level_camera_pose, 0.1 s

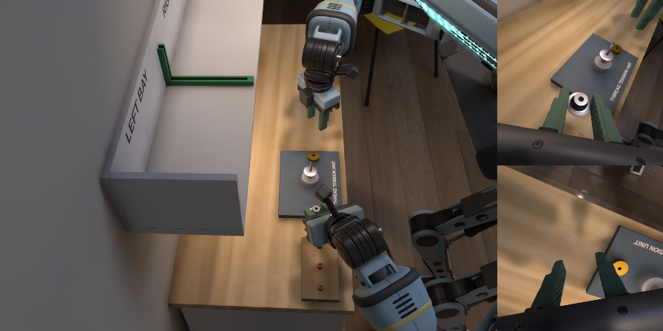R 118 936 879, 1 100 1, 51 0 -86, 41. L 92 914 589, -27 62 74, 94 1 33, 29. Base. Camera 1020, -5 78 62, 100 6 0
R529734470501600501551500414041 L523729397473562574594501533029 B500500500

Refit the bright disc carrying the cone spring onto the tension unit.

R529734470500600501576500435041 L523727406473562574594501533024
